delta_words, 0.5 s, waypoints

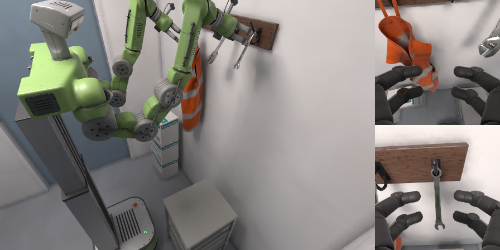R 224 176 808, 77 45 45, 50 2 -87, 47, tips 18 -32 131, 18 31 130, -18 32 131, -18 -32 131. L -36 237 1039, 66 66 36, 42 7 -90, 44, tips 18 31 130, 18 -30 130, -18 -30 130, -18 30 130. Camera 1824, 2 62 79, 100 -2 0

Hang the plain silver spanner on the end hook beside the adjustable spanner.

R left 72 down 5 near 42 tipaway 0 close 1t500500500i500499500m500500500r500500500 Lt500500500i500500500m500500500r500500500
